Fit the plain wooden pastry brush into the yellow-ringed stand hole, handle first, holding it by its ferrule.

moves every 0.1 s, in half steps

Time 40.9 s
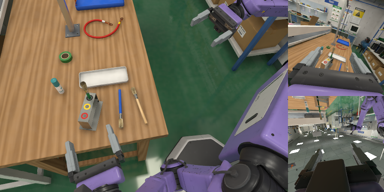C561 R552610370419507442558511419094e680613407 L468616284463507593592488538094e532676267

hold
R500504500 L500506500
R500518500e500518500 L500518500e500518500
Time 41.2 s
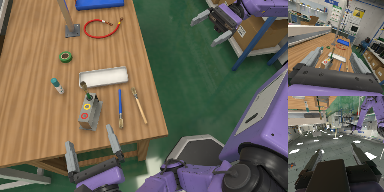C561 R552610370419507442558511420094e680613407 L468616284463507593592488538094e532676267

R500538500e500536500 L500538500e503536501
R500556500e500552500 L500556500e504552500
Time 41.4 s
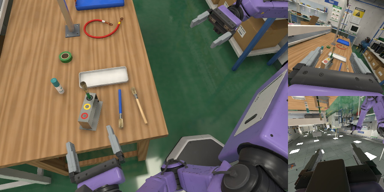C561 R552612370419507442558511419094e680615407 L468619284463507593592488538094e533678267

R500564500e500556500 L500564500e507558501
R500562500e500556500 L500562500e504558500
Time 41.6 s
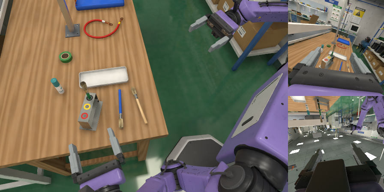C561 R552617370419507442558511419094e680620407 L468624284463507593592488538094e533683267

R500560500e500556500 L500558500e503558501
R500550500e498556501 L500550500e496554500
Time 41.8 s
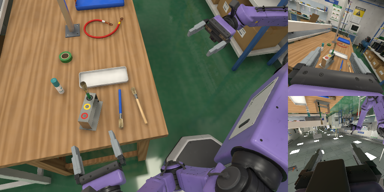C561 R552622370419507442558511419094e680624407 L468629284463507593592488538094e534688267

R500538500e498548501 L500538500e488546498
Re498530501 L500520500
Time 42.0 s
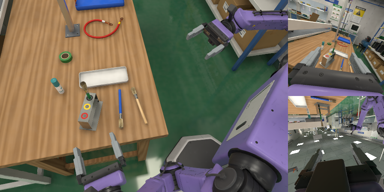C561 R552626370419507442558511419094e680629407 L468633284463507593592488538094e533692267

hold
hold
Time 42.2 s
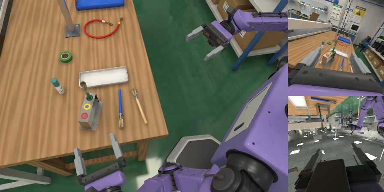C561 R552627370419507442558511419094e680631407 L468634284463507593592488538094e532694267

hold
hold
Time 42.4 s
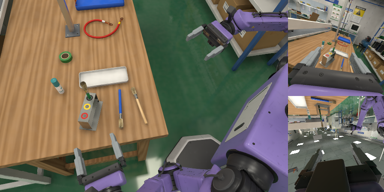C561 R552627370419507442558511419094e680631407 L468634284463507593592488538094e532694267

R490504498506498498500
R477508492513494495500
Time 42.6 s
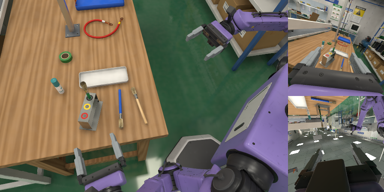C561 R551627370419508442559511420094e680630407 L468634284463507593592488538094e532694267

R455514486524488490500
R438520483533484486500
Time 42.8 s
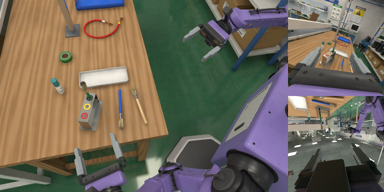C561 R548628369422514440562515423094e676625410 L468634284463507593592488538094e532694267

R426524479539480485500
R421526477539478485496
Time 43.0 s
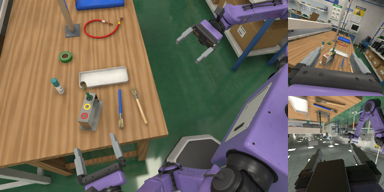C561 R541630367426525437567520429094e667615413 L468634284463507593592488538094e532694267

R420528475539476485500
R420530475539474484495
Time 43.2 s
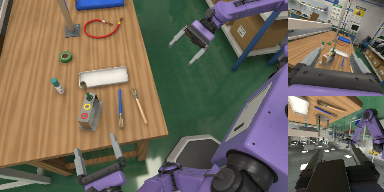C561 R535633365432535436573525436085e657606414 L468634284463507593592488538094e532694267

R420532475539474484500
R421534477539472484492
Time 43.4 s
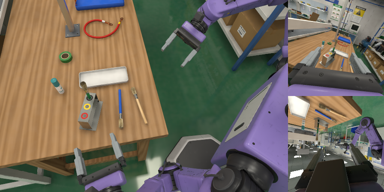C561 R528635363439545435579527445077e646598413 L468634284463507592592488538094e532694267

R423534476537472484500
R423536478537470484492
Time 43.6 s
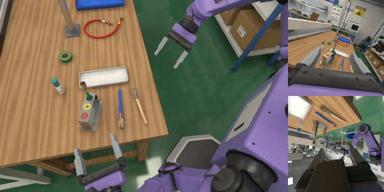C561 R522638361447555435585529455069e635593411 L468634284463507592592488538094e532694267

R427538477535470485500
R430540478535468485492
